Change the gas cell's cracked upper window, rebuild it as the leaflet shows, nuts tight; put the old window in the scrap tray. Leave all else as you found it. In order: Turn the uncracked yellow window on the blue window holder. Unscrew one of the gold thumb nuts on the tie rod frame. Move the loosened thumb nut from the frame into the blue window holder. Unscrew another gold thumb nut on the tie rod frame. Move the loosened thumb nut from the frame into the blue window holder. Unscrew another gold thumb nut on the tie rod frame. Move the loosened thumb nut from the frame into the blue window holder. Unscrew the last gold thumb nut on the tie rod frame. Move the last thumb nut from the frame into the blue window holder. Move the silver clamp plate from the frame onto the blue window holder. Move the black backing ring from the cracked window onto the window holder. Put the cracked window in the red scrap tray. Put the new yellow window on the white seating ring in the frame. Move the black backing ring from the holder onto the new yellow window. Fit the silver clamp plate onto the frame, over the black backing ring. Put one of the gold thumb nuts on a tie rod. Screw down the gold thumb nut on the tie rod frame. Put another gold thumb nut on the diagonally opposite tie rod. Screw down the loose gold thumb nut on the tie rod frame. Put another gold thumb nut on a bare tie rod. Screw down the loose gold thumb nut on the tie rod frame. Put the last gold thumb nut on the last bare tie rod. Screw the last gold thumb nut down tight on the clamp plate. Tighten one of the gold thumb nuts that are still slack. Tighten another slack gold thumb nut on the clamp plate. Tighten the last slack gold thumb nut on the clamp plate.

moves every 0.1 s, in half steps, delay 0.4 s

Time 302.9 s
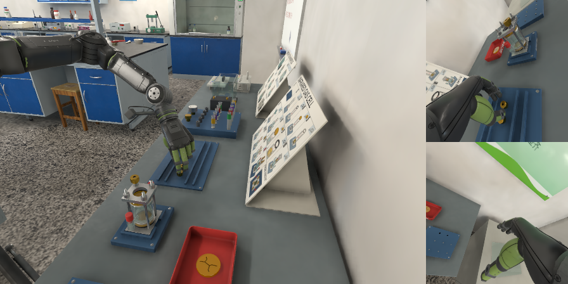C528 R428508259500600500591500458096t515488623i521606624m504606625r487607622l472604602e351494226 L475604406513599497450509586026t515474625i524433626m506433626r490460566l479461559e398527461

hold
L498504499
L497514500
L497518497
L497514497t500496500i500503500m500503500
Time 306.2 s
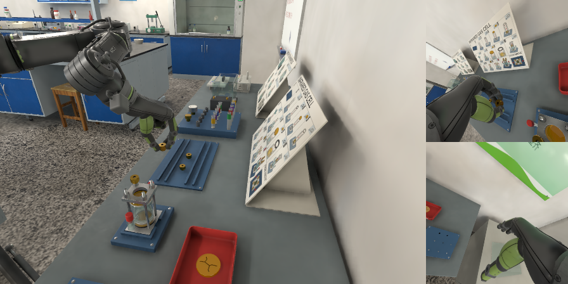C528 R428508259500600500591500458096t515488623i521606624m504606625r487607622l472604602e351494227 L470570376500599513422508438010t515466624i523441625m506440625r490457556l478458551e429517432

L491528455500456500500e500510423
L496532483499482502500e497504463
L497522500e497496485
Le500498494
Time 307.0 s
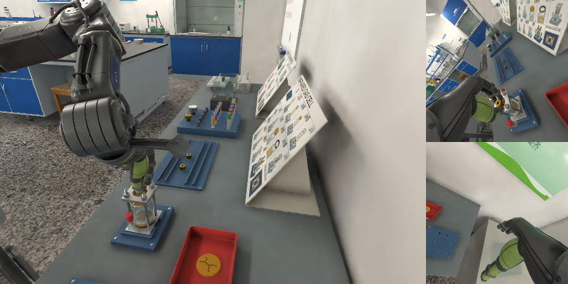C528 R428508259500600500591500458096t515488623i521606624m504606625r487607622l472604602e350494227 L465576349489599509495509401010t515466624i523441625m506440625r490457556l478458551e439507383

hold
L497498503
hold
hold
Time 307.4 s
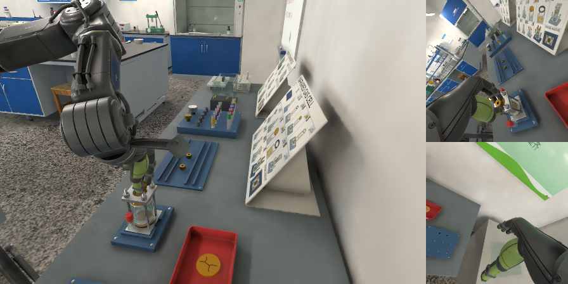C528 R428508259500600500591500458096t515488623i521606624m504606625r487607622l472604602e350494226 L466576349489599509495509401010t515466624i523441625m506440625r490457556l478458551e439507383

L500502500
L500504500e498498490
Le498496490
hold
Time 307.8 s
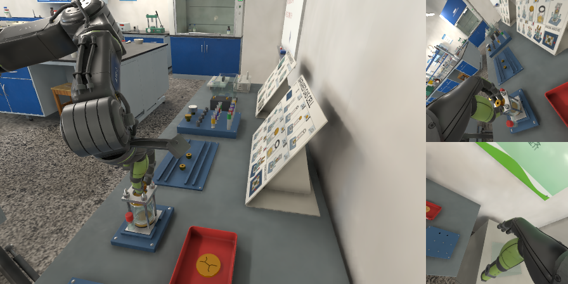C528 R428508259500600500591500458096t515488623i521606624m504606625r487607622l472604602e350494226 L465577349489599509495509401010t515466624i523441625m506440625r490457556l478458551e439507384

L499498502
hold
hold
L497498500
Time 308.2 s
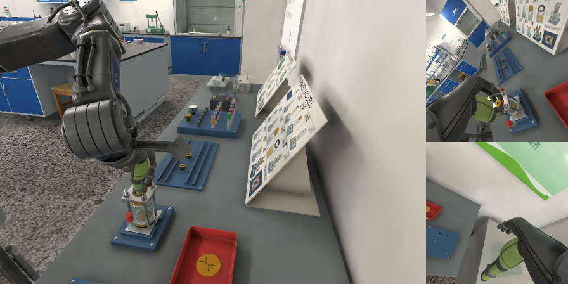C528 R428508259500600500591500458096t515488623i521606624m504606625r487607622l472604602e350494227 L466577349489599509495509401010t515466624i523441625m506440625r490457556l478458551e439506383

hold
L497500500
L497504500
L499506502
L499506502
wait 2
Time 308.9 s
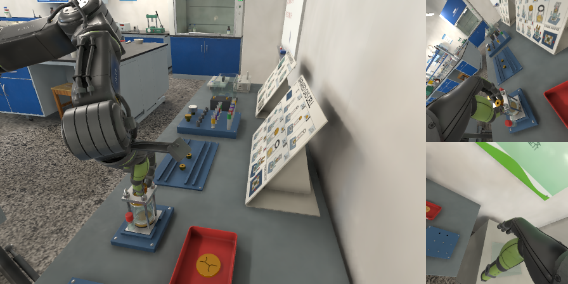C528 R428508259500600500591500458096t515488623i521606624m504606625r487607622l472604602e350494227 L466578349489599509495509401010t515466624i523441625m506440625r490457556l478458551e439507382

hold
L499500502
L499504502
L499506502
L497504503498504499500
L496502502498528499500
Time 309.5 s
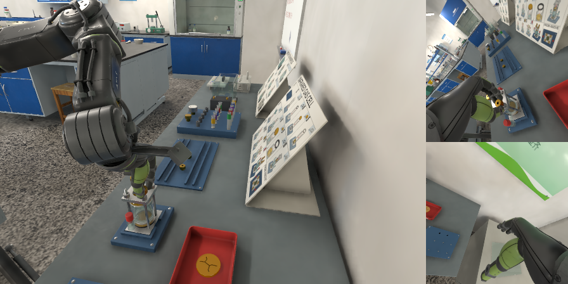C528 R428508259500600500591500458096t515488623i521606624m504606625r487607622l472604602e350494227 L466579349489599509495509401010t515466624i523441625m506440625r490457556l478458551e439507382

L496502502500556500500
L496502502500586500500e495470527
L495502503500606500500
L496502505500616500500
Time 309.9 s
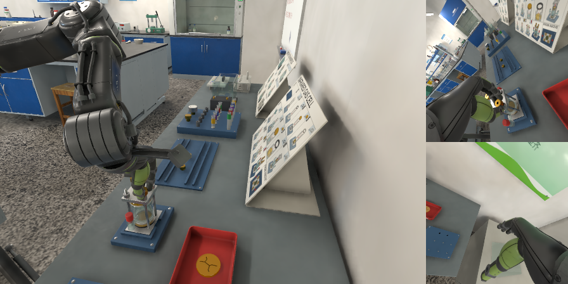C528 R428508259500600500591500458096t515488623i521606624m504606625r487607622l472604602e350494227 L466580349490599509491508401010t514466624i523441625m506440625r490457556l478458551e439507383

L496502505500618500500e494496593
L495502506500618500500e492524620
L495502506500618500500e483544639
L498502506500618500500e468548641
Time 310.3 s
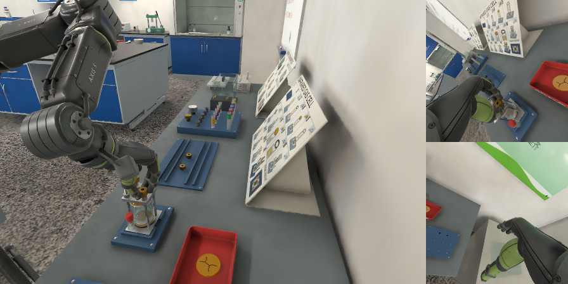C528 R428508258500600500591500458096t515488623i521606624m504606625r487607622l472604602e350494227 L465580349498599514431508428010t514466624i523441625m506440625r490457556l478458551e438501394

L499502507500616500500
L499502507498602499500e452524601
L498502506498586499500
L498502506499578502500t499483494i499507498
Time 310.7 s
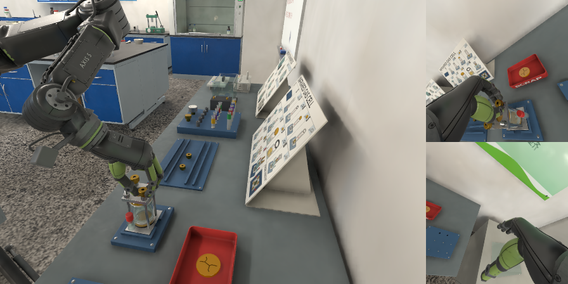C528 R428508259500600500591500458096t515488623i521606624m504606625r487607622l472604602e351494227 L465580349507599512400508496010t515466624i523441625m506440625r490457556l478458551e435505413

L500502506499566502500
L500502503497554500500e489488509
L500502503498548499500e496498505
L500502503500548500500e500520506
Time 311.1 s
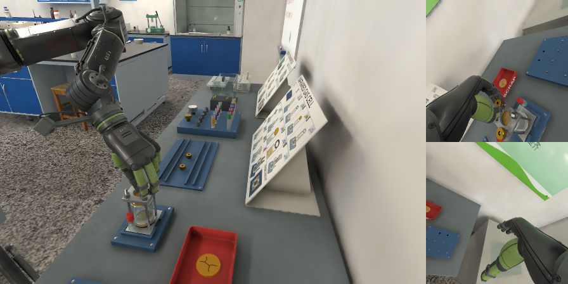C528 R428508259500600500591500458096t515488623i521606624m504606625r487607622l472604602e351494227 L465581349513599503430507571010t515466624i523441625m506440625r490457556l478458551e424510437

L502502501500548500500e503540508
L502502501500554500500e508548499
L500502503499560502500
L500502503499562502500
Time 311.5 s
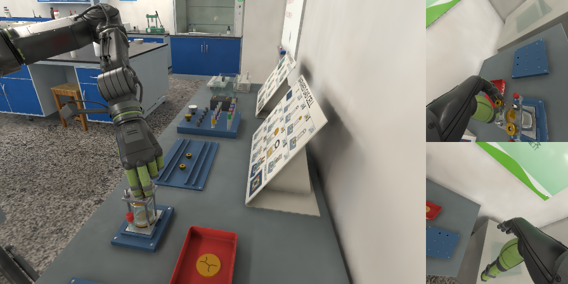C528 R428508259500600500591500458096t515488623i521606624m504606625r487607622l472604602e351494227 L465580350513599497465508593010t514466624i524441625m506440625r490457556l478458551e423510439

L502500501498568499500
L501502498498586499500
L501502498499600502500
L501502498499610502500
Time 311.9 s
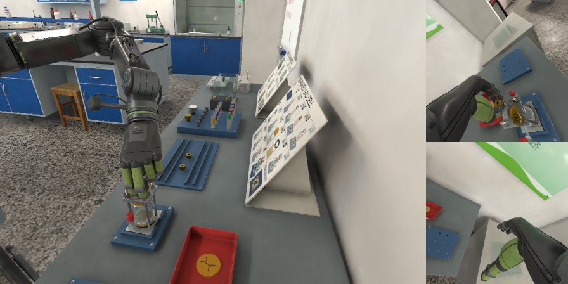C528 R428508259500600500591500458096t515488623i521606624m504606625r487607622l472604602e351494227 L466580350510599492505508600010t514465624i524441625m506440625r490457556l478458551e425519438

L500502497500618500500e550506372
L500502497500618500500
L501500496501614498500
L498500496502598501500e515504388
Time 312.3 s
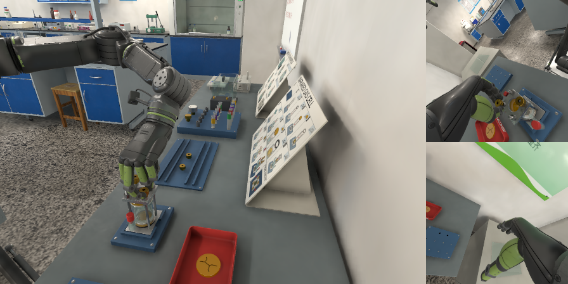C528 R428508259500600500591500458096t515488623i521606624m504606625r487607622l472604602e351494227 L466580350503599486565509575010t514465624i524441625m506440625r490457556l478458551e435523422

L498500496502576501500t500488496i499506498m500507497
L497500497501544498500t500496499i500502499m500502499
L496502499501518498500t500501500i500499500m500499500
Lt499503500i500497500m500497500
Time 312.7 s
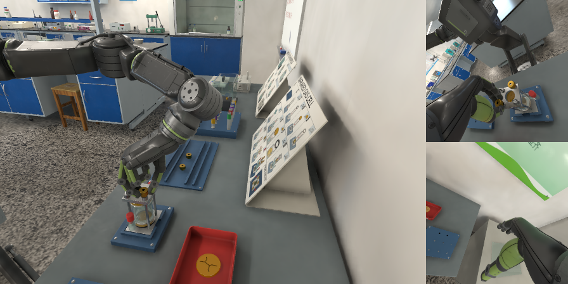C528 R428508259500600500591500458096t515488623i521606624m504606625r487607622l472604602e351494227 L466580349492599488600508500010t514465624i524441625m506440625r490457556l478458551e441524397

Lt499505500i500495500m500495500
Lt500507500i500494500m500494500r500502504l500500503
Lt500505500m500497500r500501503l500501503
Li500498500r500502507l501502506
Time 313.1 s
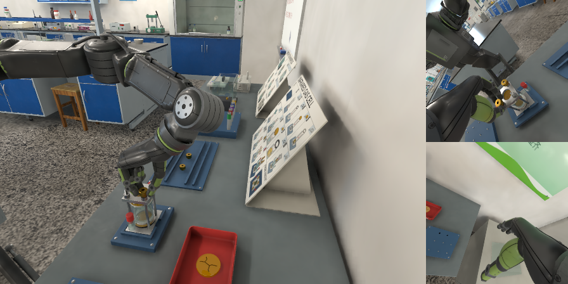C528 R428508259500600500591500458096t515488623i521606624m504606625r487607622l472604602e350494227 L466580349489599491596509473013t515467624i524439625m506438625r490457556l478458551e442524392

Lr500501504
L496496502r500500504l500500503
Lr500500502l500500502
Lr500500502
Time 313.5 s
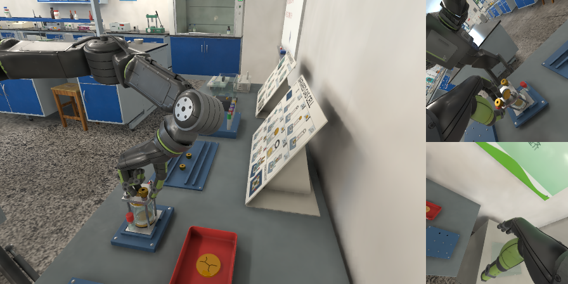C528 R428508259500600500591500458096t515488623i521606624m504606625r487607622l472604602e350494226 L466581349489599492596509473025t515473624i524433625m506433625r490458559l478459554e442524392

hold
Lr500500502l500500501
Lr500501501
L496496502500488500500r500501501
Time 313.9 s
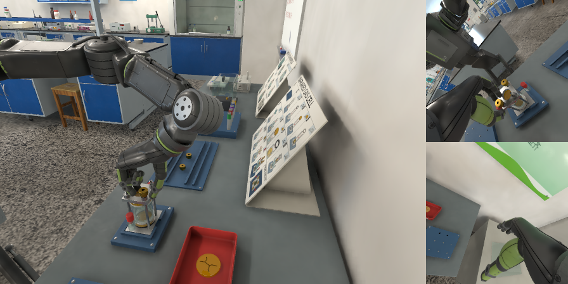C528 R428508259500600500591500458096t515488623i521606624m504606625r487607622l472604602e350494226 L466581349489599491596509473025t514473624i524433625m506433625r490459565l479461559e442524392

L497492503500466500500
L496492505500438500500e495496551
L496492505500410500500e489492586
L495492506500394500500e480498612
L495494506500388500500e468496620
L495494503498388499500e458496619
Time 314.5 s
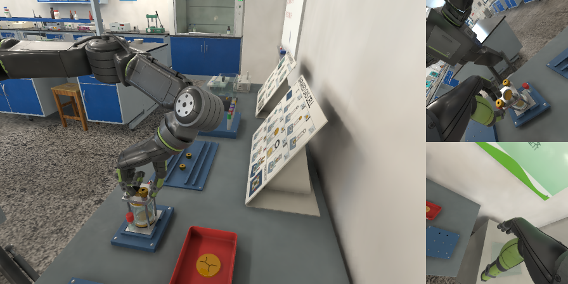C528 R428508259500600500591500458096t515488623i521606624m504606625r487607622l472604602e350494227 L466580349490599490598509484025t514473624i524433625m506433625r490460566l478460559e441524395

L493496502498388499500
L494492498497396500500e451484587
L494498498497410500500
L494496498498422499500
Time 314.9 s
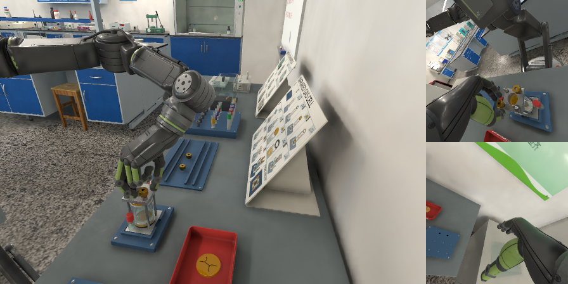C528 R428508259500600500591500458096t515488623i521606624m504606625r487607622l472604602e350494227 L466580350500599487577508564025t514473624i524433625m506433625r490460566l478460559e434522424

L497496497498430499500e477474530
L496498499500440500500
L495498496500444500500
L494500498500446500500e496496502
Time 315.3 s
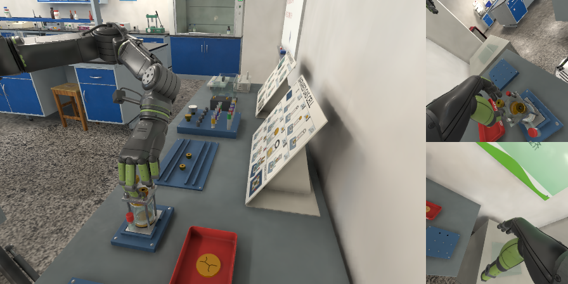C528 R428508259500600500591500458096t515488623i521606624m504606625r487607622l472604602e351494227 L466579350509599491514508599025t514473624i524433625m506433625r490460566l478460559e425519439

L494496498500444500500e499514504
L496496499500438500500
L498496499500434497500
L500496497500432497500
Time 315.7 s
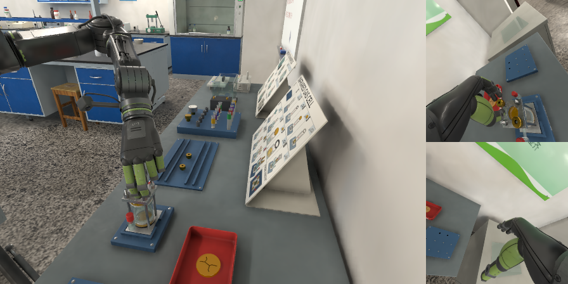C528 R428508259500600500591500458096t515488623i521606624m504606625r487607622l472604602e351494227 L465580350512599496469508595025t514473624i524433625m506433625r490460566l478460559e422515441

L501496496500420500500
L500498494500406500500e549488418
L500498494501396498500
L501496496501390498500
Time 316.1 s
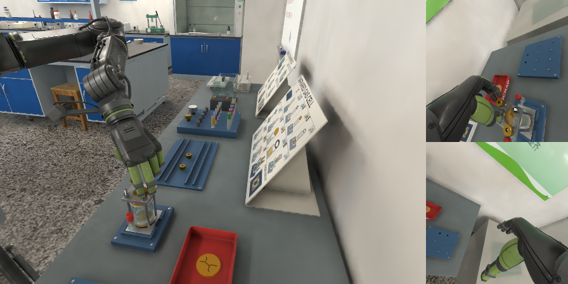C528 R428508259500600500591500458096t515488623i521606624m504606625r487607622l472604602e351494227 L465579350513599502430508571025t514473624i524433625m506433625r490460566l478460559e425517438

L500498497503388500500e542494378
L497498497502388501500e529484377
L498500499503388503500e515462378
L499500502503388503500e502448385
